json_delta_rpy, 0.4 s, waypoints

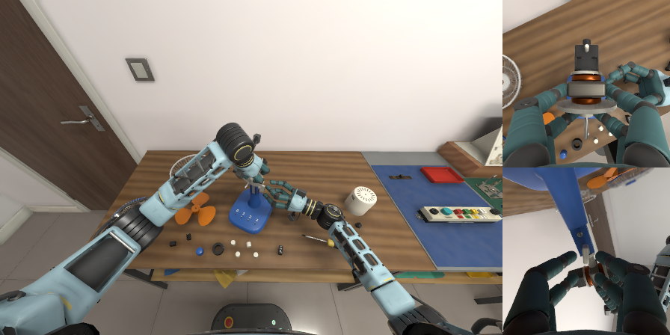R 502 -72 165, 48 87 5, -84 44 32, 25, tips 19 -20 131, 19 20 131, -19 20 131, -19 -20 131. L 512 -7 241, 36 -19 -91, -47 -88 0, 46, tips 19 31 130, 19 -31 131, -19 -16 128, -19 17 128. Base. Head 0 47. Camera 134 -2 680, 68 0 -73, 0 -100 0

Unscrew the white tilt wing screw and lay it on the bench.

{"right": {"position": {"x": 5.6, "y": -3.2, "z": -7.9}, "rotation": {"roll": 38.9, "pitch": 50.2, "yaw": 18.7}, "thumb": {"thumb_x": 0.0, "thumb_y": -0.4, "thumb_z": -0.1}, "index": {"index_x": 0.0, "index_y": -0.3, "index_z": 0.1}, "middle": {"middle_x": 0.0, "middle_y": 0.1, "middle_z": -0.1}, "ring": {"ring_x": 0.0, "ring_y": 0.5, "ring_z": -0.2}}, "left": {"position": {"x": -0.5, "y": 0.8, "z": 0.6}, "rotation": {"roll": -0.1, "pitch": -0.2, "yaw": 0.0}, "grip": 0.27, "thumb": {"thumb_x": -0.1, "thumb_y": -23.2, "thumb_z": -7.0}, "index": {"index_x": -3.0, "index_y": 35.0, "index_z": -14.0}, "middle": {"middle_x": -3.0, "middle_y": 15.9, "middle_z": -6.9}, "ring": {"ring_x": -3.0, "ring_y": -16.0, "ring_z": -7.0}}, "base": {"forward": 0.0, "left": -0.1, "turn_left": 0.0}}
